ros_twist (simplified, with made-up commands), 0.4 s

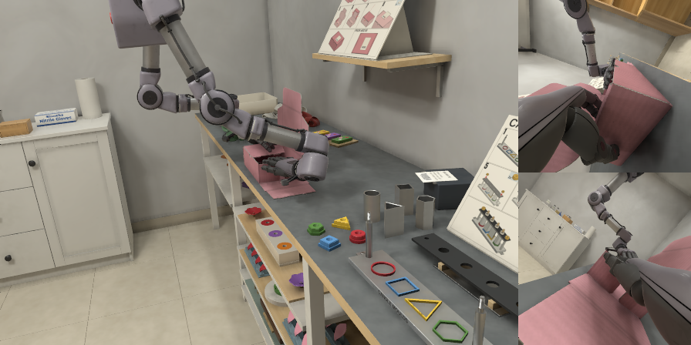R 352 -163 797, -11 51 -85, -22 83 52, 30, tips 56 104 74, 30 144 96, 5 153 102, -20 145 98, -44 122 85. L 372 87 852, 61 -32 -73, -4 90 -43, 53, tips 15 -15 124, 24 -88 126, 5 -79 125, -14 -78 122, -34 -77 109. Base. Camera 49 -1466 1318, 17 93 -33, 98 -21 -8

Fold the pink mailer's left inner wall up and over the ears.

right_twist: {linear: {x: 0.000, y: 0.000, z: 0.000}, angular: {x: 0.00, y: 0.00, z: 0.00}}
right_gripper: {position: 0.026}
right_thumb: {thumb_x: 0.000, thumb_y: 0.000, thumb_z: 0.000}
right_index: {index_x: 0.000, index_y: -0.003, index_z: 0.001}
right_middle: {middle_x: 0.000, middle_y: 0.000, middle_z: 0.000}
right_ring: {ring_x: 0.000, ring_y: 0.000, ring_z: 0.000}
right_little: {little_x: 0.002, little_y: 0.001, little_z: 0.004}
left_twist: {linear: {x: 0.003, y: 0.011, z: -0.014}, angular: {x: 0.40, y: -0.09, z: 0.06}}
left_gripper: {position: 0.048}
left_thumb: {thumb_x: 0.000, thumb_y: -0.014, thumb_z: 0.000}
left_index: {index_x: 0.001, index_y: -0.005, index_z: 0.000}
left_middle: {middle_x: 0.000, middle_y: -0.005, middle_z: 0.000}
left_ring: {ring_x: 0.001, ring_y: 0.016, ring_z: 0.000}
left_little: {little_x: 0.004, little_y: 0.016, little_z: 0.000}
cmd_vel: {linear: {x: 0.000, y: 0.000}, angular: {z: 0.000}}
